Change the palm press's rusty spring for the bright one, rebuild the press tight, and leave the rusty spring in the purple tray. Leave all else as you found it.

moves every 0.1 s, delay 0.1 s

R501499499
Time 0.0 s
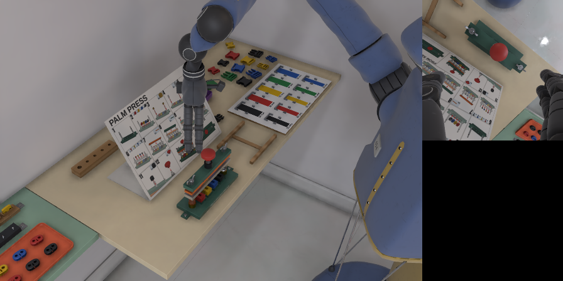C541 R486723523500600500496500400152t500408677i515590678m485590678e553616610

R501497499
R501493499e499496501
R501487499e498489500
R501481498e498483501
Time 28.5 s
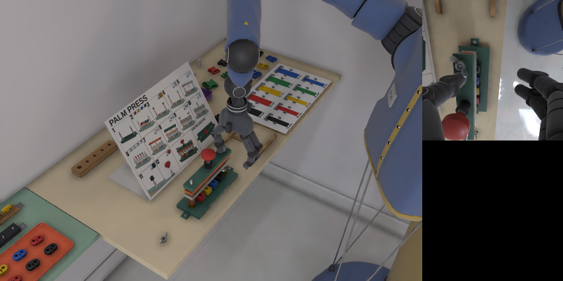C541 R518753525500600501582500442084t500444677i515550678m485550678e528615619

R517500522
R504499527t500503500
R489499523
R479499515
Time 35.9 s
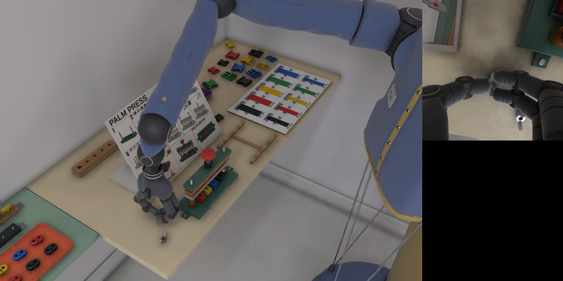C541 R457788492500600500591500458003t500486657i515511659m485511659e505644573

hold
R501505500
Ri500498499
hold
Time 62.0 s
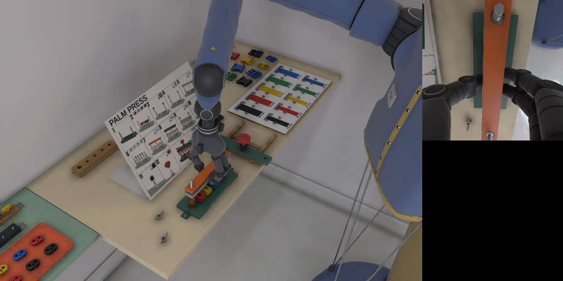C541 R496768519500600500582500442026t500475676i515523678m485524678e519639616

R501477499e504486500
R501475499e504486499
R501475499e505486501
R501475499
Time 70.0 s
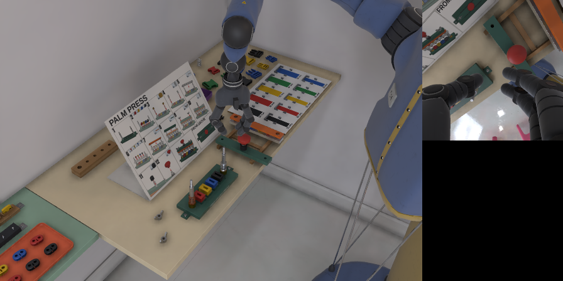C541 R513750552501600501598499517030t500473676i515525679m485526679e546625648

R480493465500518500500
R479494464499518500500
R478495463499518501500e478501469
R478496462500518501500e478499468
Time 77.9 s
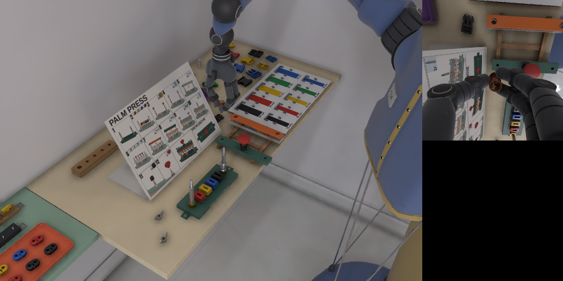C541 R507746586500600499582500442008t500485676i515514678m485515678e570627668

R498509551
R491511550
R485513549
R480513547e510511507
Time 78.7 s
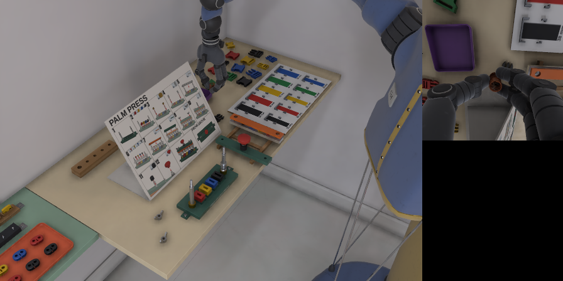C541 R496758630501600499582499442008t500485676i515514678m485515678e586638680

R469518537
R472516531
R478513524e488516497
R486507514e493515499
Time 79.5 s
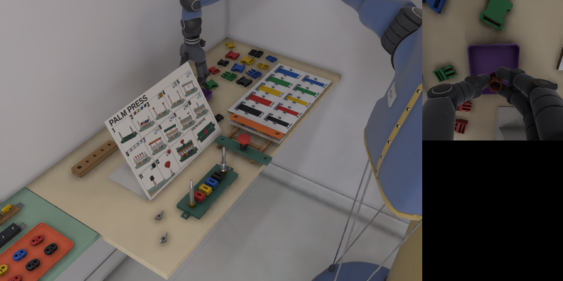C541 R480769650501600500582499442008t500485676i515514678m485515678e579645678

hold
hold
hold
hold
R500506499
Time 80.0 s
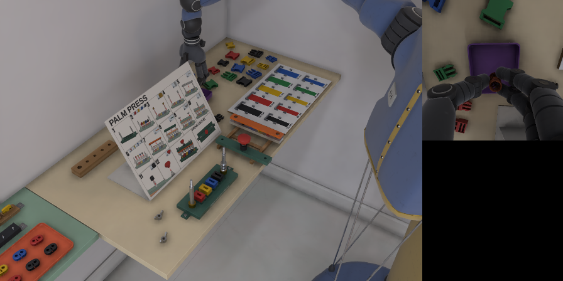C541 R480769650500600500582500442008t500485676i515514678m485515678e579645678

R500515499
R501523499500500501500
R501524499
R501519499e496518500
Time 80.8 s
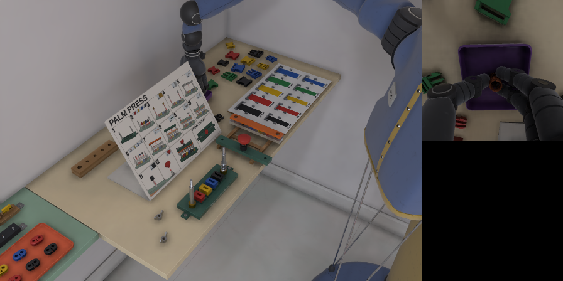C541 R480783650500600500582500442008t500485676i515514678m485515678e577653678

hold
R501498499
hold
R501499499
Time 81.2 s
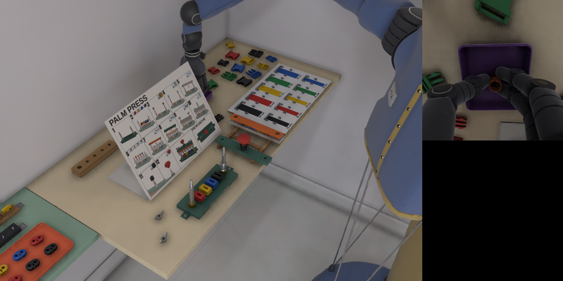C541 R480783650500600500582500442008t500485676i515514678m485515678e577653678

hold
Rt500507497i500495498m500493497
Rt500503499i500498499m500497499
Rt500499500i500501500m500501500
Rt500498500i500502500m500502500
Rt500497500i500503500m500503500
Rt500496500i500504500m500504500
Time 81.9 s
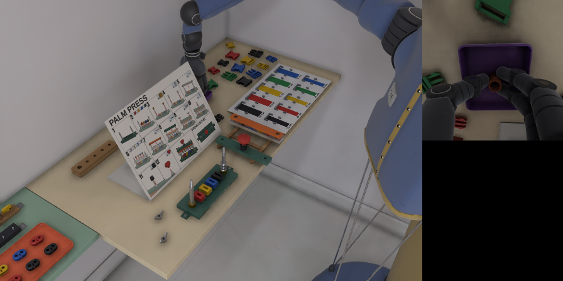C541 R480783650499600500582500442011t500482676i515516678m485517678e577653678

Rt500490500i500512500m500510500
Ri500510500m500508500
Ri500507500
Ri500502500
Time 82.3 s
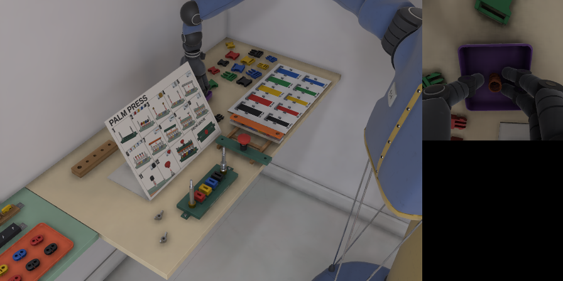C541 R480783650499600500582500442030t500473676i515526678m485525678e577653678

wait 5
R501498500
hold
hold
hold
R502488498t500501500i500498500m500499500
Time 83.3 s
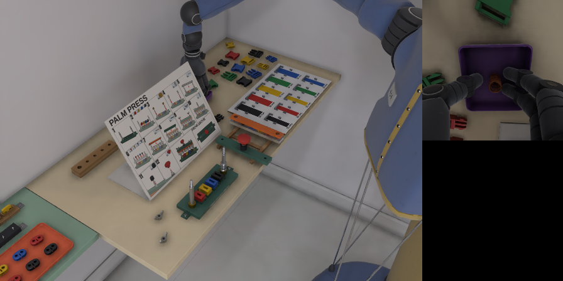C541 R480783650499600500582500442032t500472676i515527678m485526678e577653678

R502478498t500504499i500496499m500497499
R502468501500504500500t500501500i500498500m500499500
R503464506500509500500t500504499i500496499m500496499
R504469514500514500500t500499500i500501500m500501500
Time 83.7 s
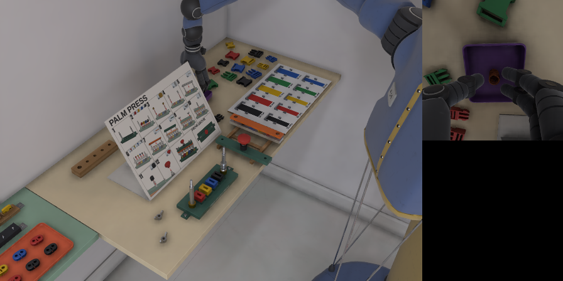C541 R480775650499600500580501441028t500474676i515524678m485525678e580651679

R505479520501517500500t500499501m500501500e509497504
R506488524501519501500e511499505
R506494525501519501500
R506498524500518501500
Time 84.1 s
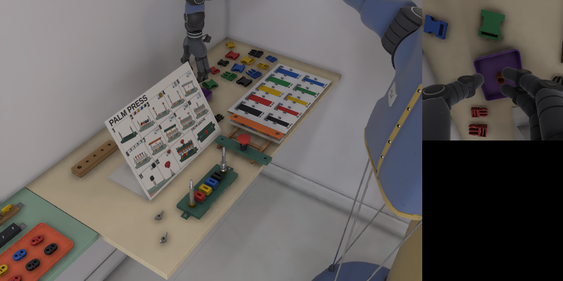C541 R482766659498600501564502423029t500474677i515525678m485525678e586649682

R505499523500518501500
R506500523501519501500
R506501521501519501500
R506501521500518501500
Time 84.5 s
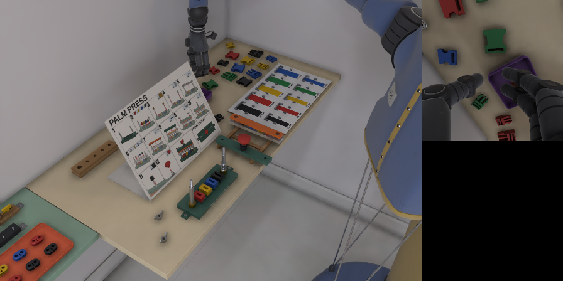C541 R484766670497600502540503408029t500473677i515525678m485525678e591651684

R506501521500518501500
R505501521500518502500e507504503
R505501521501519502500e505502502
R506501521501519502500
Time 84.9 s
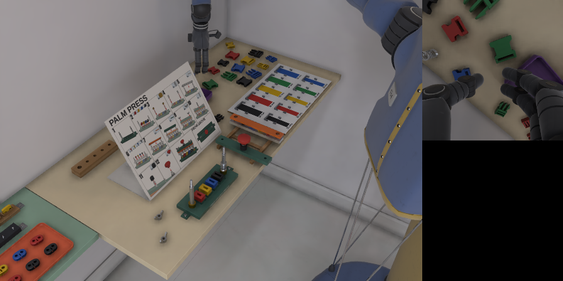C541 R486767679496600502513503401029t500473677i515525678m485525678e595653686

R506501521500518502500
R506501522499518502500
R505500522500518502500
R506500523500518502500
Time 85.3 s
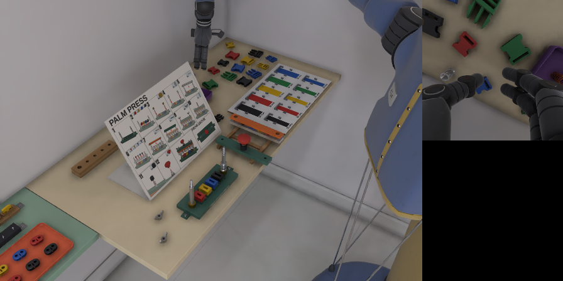C541 R488768689494600504485503401029t500473677i515525678m485525678e599655687

R506500524500519502500
R507500527500519502500
R507500528500518502500
R507500527499515501500
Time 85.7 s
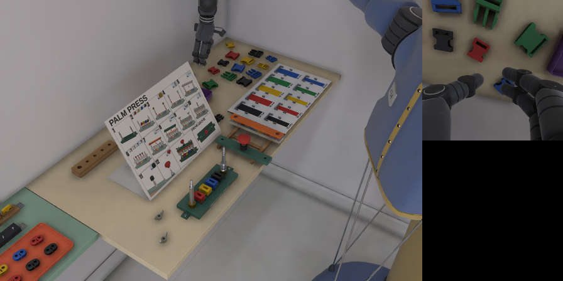C541 R491769700492600505458501409029t500473677i515525678m485525678e603657689

R506500522500511501500e500501500
R503499511500506501500e497498499
R502498502e497499499
hold
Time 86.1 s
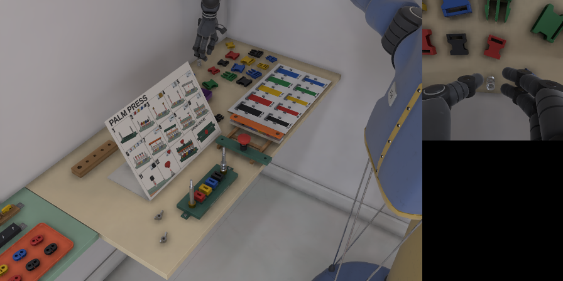C541 R493770710492600505444500417029t500473677i515525678m485525678e605657689

R501499499501500500500
hold
R500499500
R495501504
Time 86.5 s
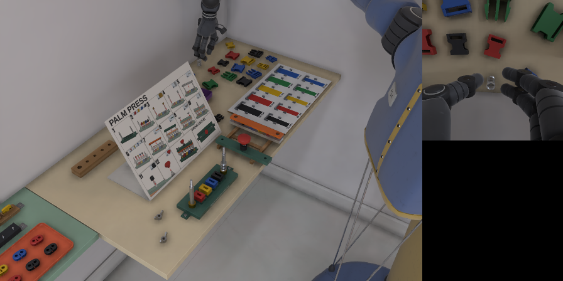C541 R493770710492599506443500418029t500473677i515525678m485525678e605657689

R489506509
R485513514
R485519516
R490520510
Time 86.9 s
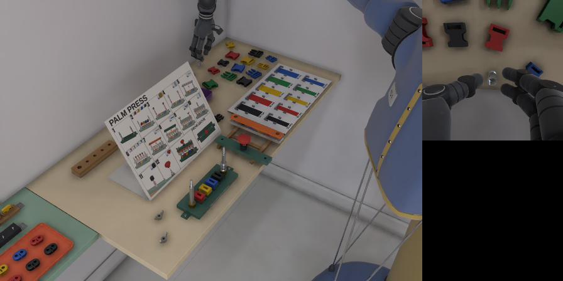C541 R488774714492600506443500418029t500473677i515525678m485525678e598658687

R497518503
R501512499
R502507499501500501500
R501503499
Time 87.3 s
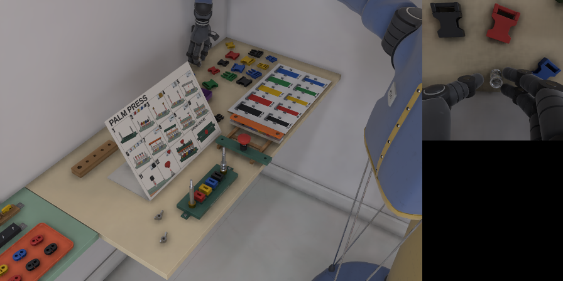C541 R485782717492600506443500418029t500473677i515525678m485525678e593660686

hold
hold
hold
Rt500505499i500496500m500497500
Rt500506499m500496500
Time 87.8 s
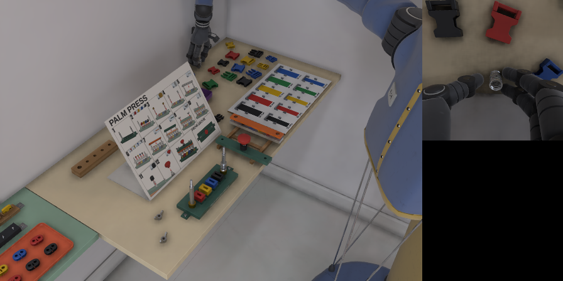C541 R485784717491599506443500418029t500473677i515525678m485525678e593661686

Rt500505500i500495500
Rt500504500i500495500m500496500
Rt500504500i500495500m500496500
Rt500504500i500495500m500496500
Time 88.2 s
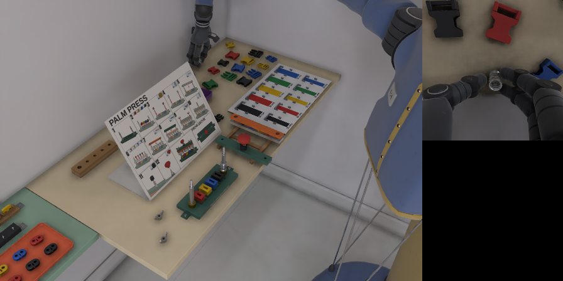C541 R485784717491599506443500418019t500479676i515520678m485521678e593661686

Rt500504500i500495500m500496500
Rt500499500i500501500m500496500
Ri500501500m500496501
Rm500496501
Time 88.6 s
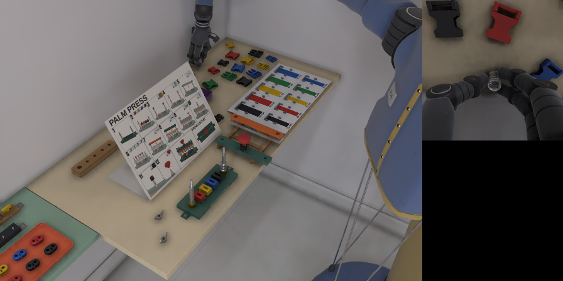C541 R485784717491599506443500418012t500482677i515517679m485516678e593661686

Rm500495500
Rm500494499
Rm500494499
Rt500503499i500497499m500498499
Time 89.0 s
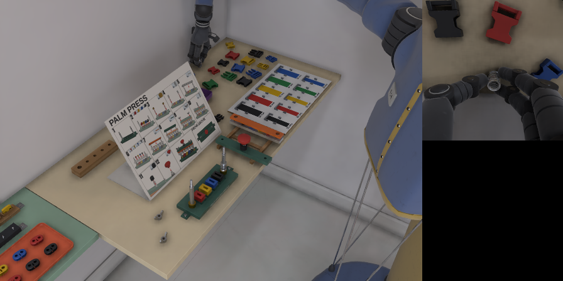C541 R485784717491599506443500418011t500480676i515518678m485511678e593661686

Rt500506498i500495498m500498498
Rt500504499i500496499m500499499
Rt500504499i500496499m500498499
Rt500504498i500495498m500498499
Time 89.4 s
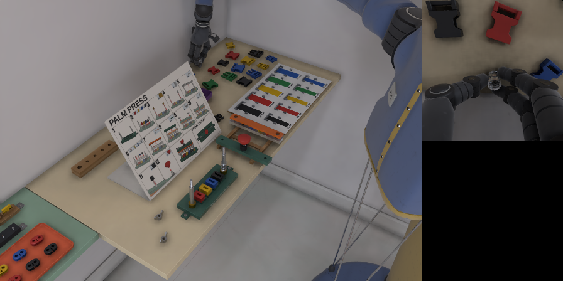C541 R485784717491599506443500418008t500482676i515517678m485509677e593661686

Rt500505498i500494498m500497499
Rt500505498
Ri500494498
R501497499
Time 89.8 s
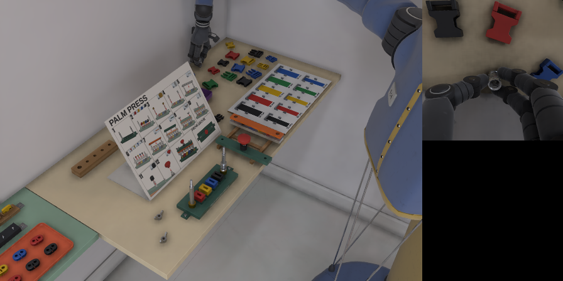C541 R485784717491599506443500418007t500483676i515517678m485508677e593661686

R501490499
R502483497
R503477492500499500500i500493498
R503474484500498500500t500506499
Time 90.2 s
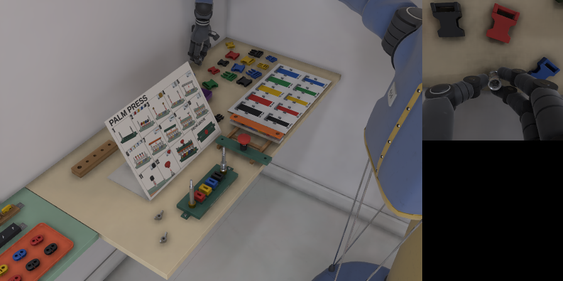C541 R485781717491599506443500418006t500483676i515517678m485507676e595660686

R505474469500495499500t500506498e507491502
R507476455500492499500t500507497i500492497m500498499e507492502
R508478449500490499500t500507497i500491497m500497499e507495502
R510481447500489499500t500507497i500490496e507497502
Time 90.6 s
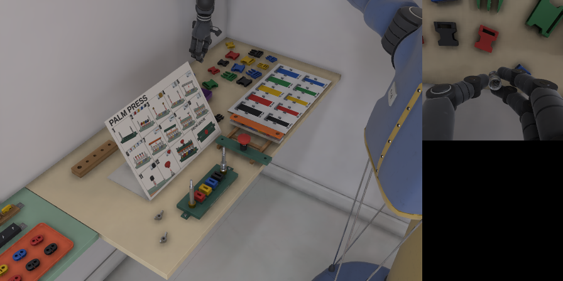C541 R487770705491599506449501414006t500484676i515517678m485507676e600656688

R510481447499488499500e504497501
R510482446499487498500e501496500
R510483446499487498500e498495499
R510484446499486499500
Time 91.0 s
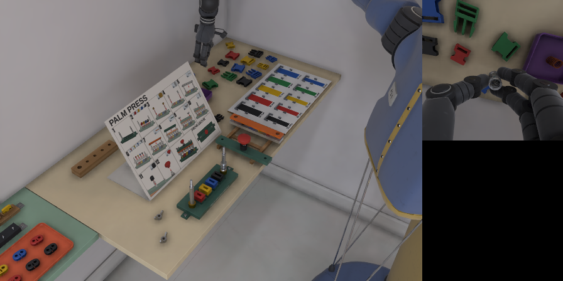C541 R491763682491599505465501406005t500484675i515516678m485506676e604655689

R510484446499486499500
R511485446499486498500
R510485445499485498500e491493497
R510486445499484499500e490491496
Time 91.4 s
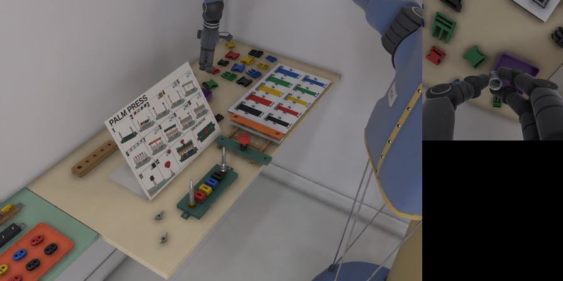C541 R495756659491600503485502401005t500484675i515516678m485506676e604653689

R510486445499484499500
R510487445498484499500
R510488445498484499500e483485492
R510489445499484499500i500490496m500499500e481481491
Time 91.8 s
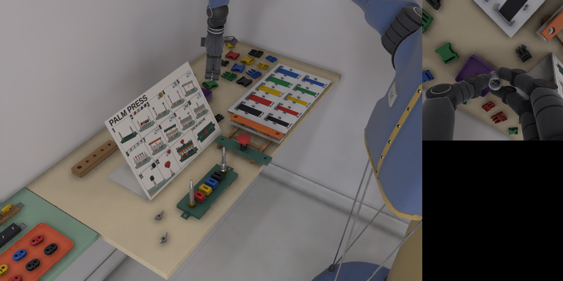C541 R498751636492600501508501400005t500484675i515516678m485506676e599649687

R508489444499484500500e478485489
R507492444499484499500e476490489
R505493444499484499500e473489487
R502494443499484500500e469490484
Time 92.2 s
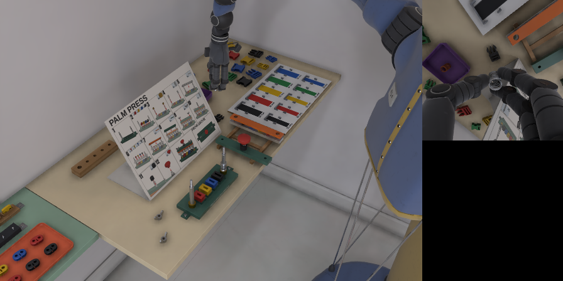C541 R502747613492600499531501405005t500484675i515516678m485506676e589642682

R499496443499485500500e466491482
R496497444499485500500e464491479
R493497444498486500500e463491476
R490497445498486500500e462492473
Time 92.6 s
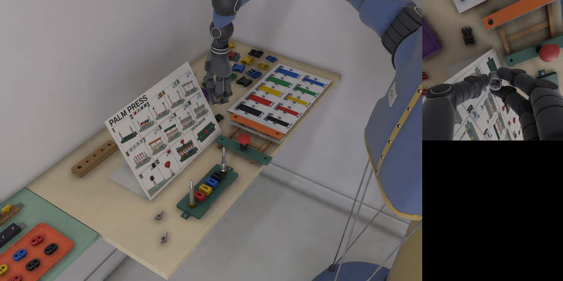C541 R501746592493600497549501413005t500484675i515516678m485506676e574636673

R489497445499486500500e461493471
R489497445499487501500e462494469
R489496446499488501500t500506498m500501500e464494468
R489496446499489501500t500507498m500500501e465494466
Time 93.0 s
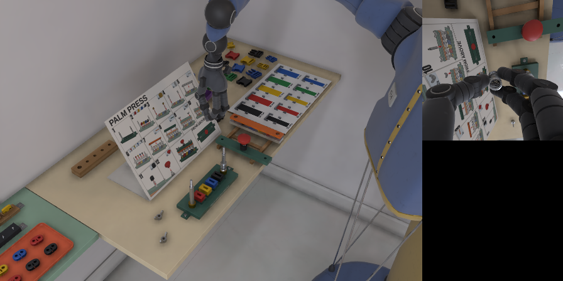C541 R496745565494600494568500427005t500484675i515516678m485506676e556631659

R489496446499490501500i500489496m500499500e466495464
R488495446499490501500t500504499i500491497m500501501e468496464
R488495445499492501500e469497462
R489495445499495501500t500505498m500501500e470497460
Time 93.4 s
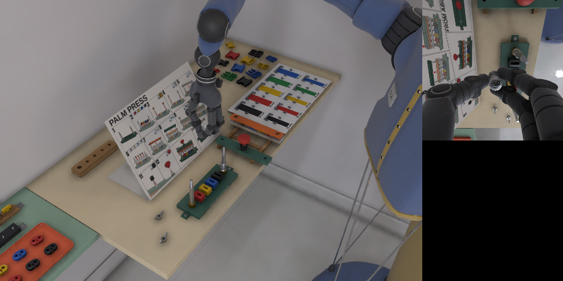C541 R490744542494600492579500439005t500484676i515516678m485506677e540628642

R490495446t500505498e471499458
R489495447e473499458
R490496450e476500458
R491496455e480500462
